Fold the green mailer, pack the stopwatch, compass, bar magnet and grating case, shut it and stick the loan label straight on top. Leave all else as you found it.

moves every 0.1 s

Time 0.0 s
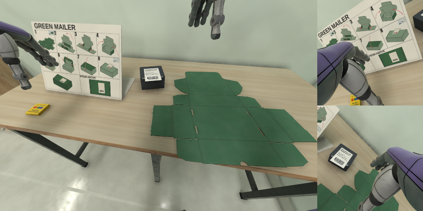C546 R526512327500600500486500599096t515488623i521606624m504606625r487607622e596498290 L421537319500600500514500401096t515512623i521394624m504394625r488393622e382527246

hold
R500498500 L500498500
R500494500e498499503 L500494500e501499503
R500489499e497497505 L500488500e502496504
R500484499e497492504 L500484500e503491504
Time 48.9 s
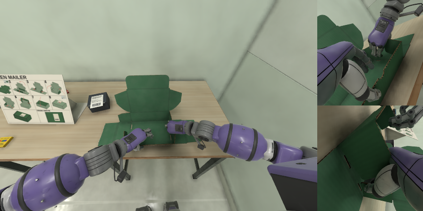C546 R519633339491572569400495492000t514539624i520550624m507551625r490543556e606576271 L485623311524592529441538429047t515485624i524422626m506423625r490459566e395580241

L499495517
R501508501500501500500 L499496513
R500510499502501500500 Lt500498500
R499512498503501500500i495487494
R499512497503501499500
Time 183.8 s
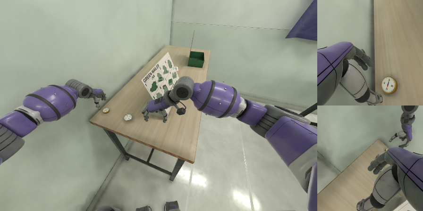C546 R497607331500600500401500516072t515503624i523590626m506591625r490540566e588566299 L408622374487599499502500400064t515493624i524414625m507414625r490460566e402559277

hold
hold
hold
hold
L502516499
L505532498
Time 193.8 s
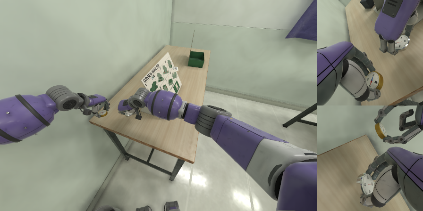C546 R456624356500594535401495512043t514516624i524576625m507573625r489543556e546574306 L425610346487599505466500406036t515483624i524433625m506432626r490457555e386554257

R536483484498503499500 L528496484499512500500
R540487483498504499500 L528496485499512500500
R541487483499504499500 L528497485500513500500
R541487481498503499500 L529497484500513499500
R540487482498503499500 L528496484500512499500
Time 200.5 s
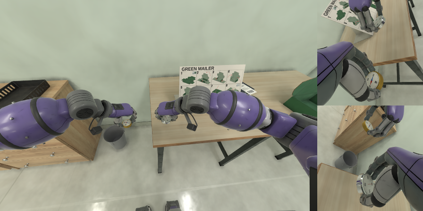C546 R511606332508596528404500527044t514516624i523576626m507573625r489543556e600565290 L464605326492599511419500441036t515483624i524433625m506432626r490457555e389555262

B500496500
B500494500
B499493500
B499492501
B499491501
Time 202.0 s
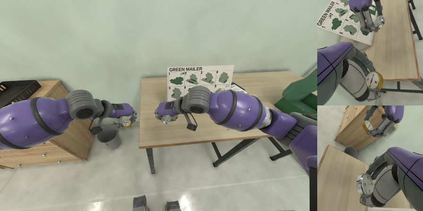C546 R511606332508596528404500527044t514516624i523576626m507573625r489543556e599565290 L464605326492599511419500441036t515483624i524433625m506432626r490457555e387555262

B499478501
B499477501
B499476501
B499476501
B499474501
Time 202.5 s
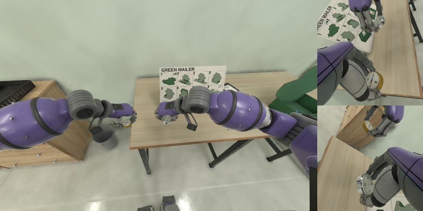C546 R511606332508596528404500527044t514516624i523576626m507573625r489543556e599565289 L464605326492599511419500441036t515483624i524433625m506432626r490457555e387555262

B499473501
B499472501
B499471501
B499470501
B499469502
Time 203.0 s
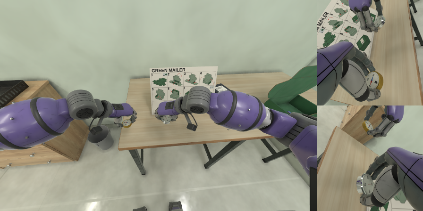C546 R511606332508596528404500527044t514516624i523576626m507573625r489543556e599565289 L464605326492599511419500441036t515483624i524433625m506432626r490457555e387555262

B498469502
B498467501
B499467501
B499466501
B498466502
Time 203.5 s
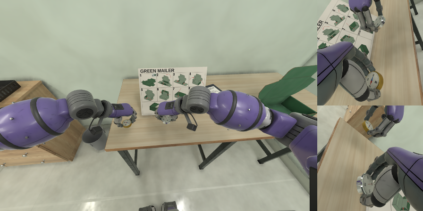C546 R511606332508596528404500527044t514516624i523576626m507573625r489543556e598565289 L464606326492599511419500441036t515483624i524433625m506432626r490457555e387555262

B498464502
B498464501
B499464501
B499463502
B498462502
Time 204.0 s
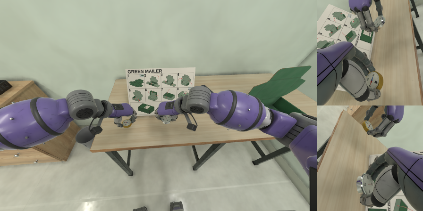C546 R511606332508596528404500527044t514516624i523576626m507573625r489543556e600565290 L464605326492599511419500441036t515483624i524433625m506432626r490457555e389555262

B498461501
B498462501
B498461502
B499461502
B499461502
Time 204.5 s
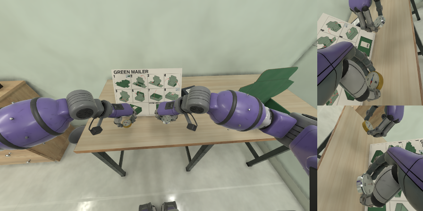C546 R511606332508596528404500527044t514516624i523576626m507573625r489543556e598565289 L464605326492599511419500441036t515483624i524433625m506432626r490457555e386555262

B498460501
B498460501
B498460502
B498459502
B498459502
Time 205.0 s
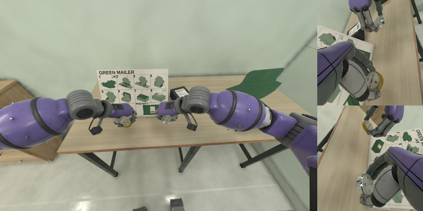C546 R511606332508596528404500527044t514516624i523576626m507573625r489543556e598565289 L464605326492599511419500441036t515483624i524433625m506432626r490457555e386555262

B498459502
B498459502
B499459501
B499459501
B498459502
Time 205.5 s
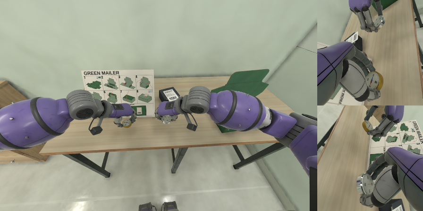C546 R511606332508596528404500527044t514516624i523576626m507573625r489543556e598565289 L464605326492599511419500441036t515483624i524433625m506432626r490457555e386555262

B498459502
B498458502
B498458502
B498459502
B498459501
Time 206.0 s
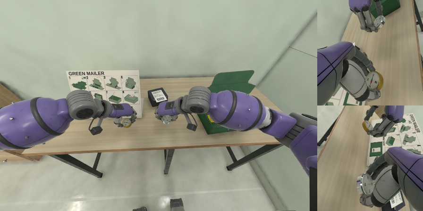C546 R511606332508596528404500527044t514516624i523576626m507573625r489543556e598565289 L464605326492599511419500441036t515483624i524433625m506432626r490457555e386555262

B498460501
B498460502
B499460502
B499461502
B498461501
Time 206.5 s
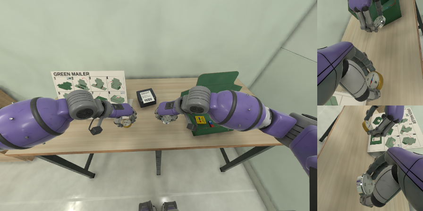C546 R511606332508596528404500527044t514516624i523576626m507573625r489543556e598565289 L464605326492599511419500441036t515483624i524433625m506432626r490457555e386555262

B498461501
B498462502
B498462502
B499463501
B499464501
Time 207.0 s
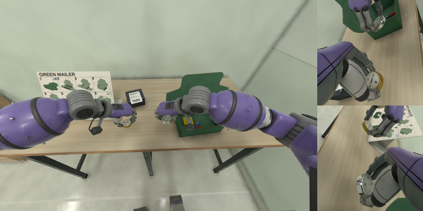C546 R510606332508596528404500527044t514516624i523576626m507573625r489543556e600565290 L464605326492599511419500441036t515483624i524433625m506432626r490457555e388555262

B498464502
B498466502
R500499499 B499466501
B499466501
Ri499488498m500493498 B498467501
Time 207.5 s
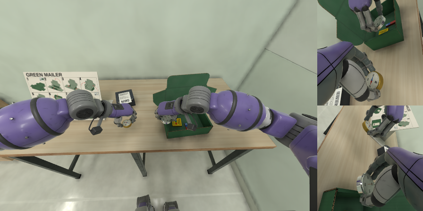C546 R511606332508596528404500527044t514516624i523576626m507573625r489543556e600565290 L464605326492599511419500441036t515483624i524433625m506432626r490457555e388555262

R500500500 B498468502
B499468502
B499469501
B499470501
B499471501
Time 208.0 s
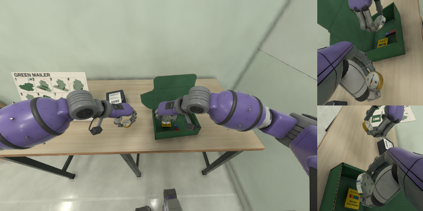C546 R511606332508596528404500527043t514516624i524576626m507573625r489543556e600565289 L464605326492599511419500441036t515483624i524433625m506432626r490457555e388555262

B499472501
B498473501
B498474501
B499475501
B499476501
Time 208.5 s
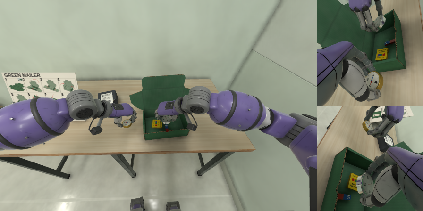C546 R510606332508596528404500527043t514516624i524576626m507573625r489543556e599565290 L464605326492599511419500441036t515483624i524433625m506432626r490457555e387555262

B499476501
B499477501
B499479501
B499480501
B499481501
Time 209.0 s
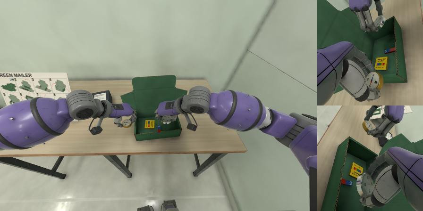C546 R511606332508596528404500527043t514516624i524576626m507573625r489543556e600565290 L464605326492599511419500441036t515483624i524433625m506432626r490457555e389555262

B500482501
B500484501
B499485500
Rt502519497 B499486500
B499487501
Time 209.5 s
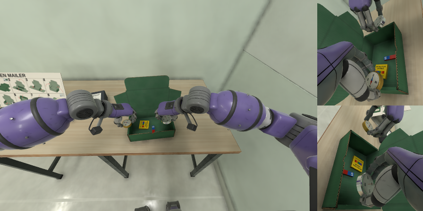C546 R511606332508596528404500527043t514516624i524576626m507573625r489543556e600565290 L464605326492599511419500441036t515483624i524433625m506432626r490457555e388555262

B499488501
B500489500
B500490500
B500492500
B500493501
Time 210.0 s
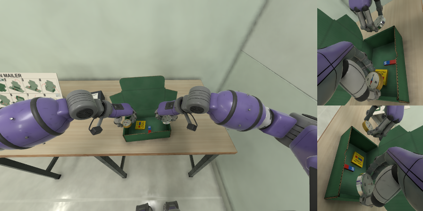C546 R510606332508596528404500527044t514516624i524576626m507573625r489543556e600565290 L464605326492599511419500441036t515483624i524433625m506432626r490457555e388555262

B500494501
B499495500
hold
B500498500
hold
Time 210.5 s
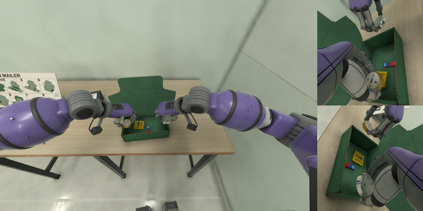C546 R511606332508596528404500527044t514516624i524576626m507573625r489543556e600565290 L464605326492599511419500441036t515483624i524433625m506432626r490457555e389555262

hold
hold
hold
R484506512501494500500 L478500501498500498500
R469512524503487500500 L457500502496499497500
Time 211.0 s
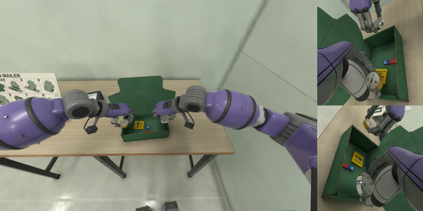C546 R506607336506595530402500521044t514516624i524576626m507573625r489543556e597566291 L457605326493599509419500441036t515483624i524432625m506432626r490457555e387554260

R461514529504484499500 L447500504495499496500i498510497
R464513526503486499500 L448500504495499496500
R480507515502492500500 L450500503495499497500
R494502505 L454500502495499497500
L471499501
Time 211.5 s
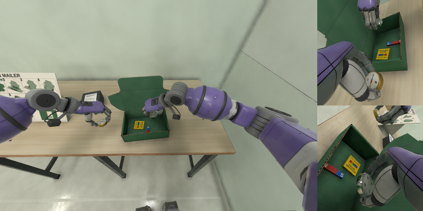C546 R494612345502594534400500505044t514516624i524576626m507573625r489543556e585569300 L432605327500600500421500439036t515484624i523433625m506432626r490457555e381548248

hold
hold
hold
R501518503
R500537505
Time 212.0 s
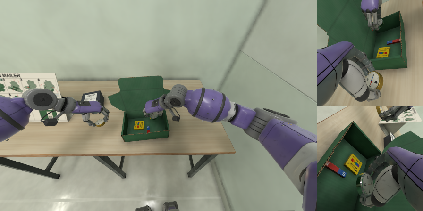C546 R494615345502594534400500505044t514516624i524576626m507573625r489543556e585570299 L431605327500600500420500439036t515484624i523433625m506432626r490457555e380547248

R500544505 L500500500
R499540505
R500532504500500502500
R500522502501500503500
R501516501501500503500
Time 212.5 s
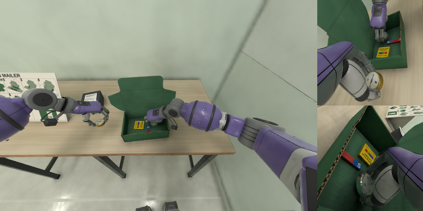C546 R494635347499594534400497505044t514516624i524576626m507573625r489543556e581577295 L431605327500600500420500439036t515484624i523433625m506432626r490457555e381547248

R501513501500500503500
R501508500500500502500
R501503500
Rt503520496
hold
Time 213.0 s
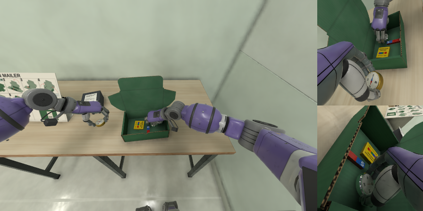C546 R494637348497594535400494505044t515516624i524576626m507573625r489543556e581578294 L431605327500600500420500439036t515484624i523433625m506432626r490457555e381547248

R500500500500500500500
hold
hold
hold
R500500500500500500500
hold
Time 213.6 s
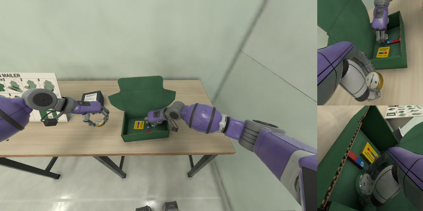C546 R494637348496594535400494505044t516516624i524576626m507573625r489543556e582578294 L431605327500600500420500439036t515484624i523433625m506432626r490457555e380547248

Rt501520497
hold
Rt500519497m500494499
Rt500509499i499494499m500497500 Lt500480496i499509498
R500501501t501500500i500501500m501500500
R500502501499500499500t501499500m500501500
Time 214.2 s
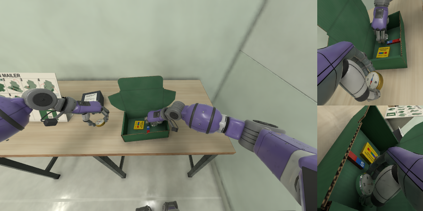C546 R494637348496594535400494505045t515515624i524577626m507573625r489543556e582578294 L431605327500600500420500439036t514483624i523432625m506432626r490457555e380547248

Rt501499500i500502500m500502500
Rt500499500i500502500m500503500
Rt500497500i500503500m500503500
Rt500492500i500508500m500512500r500498504
Rt500490500r500499505
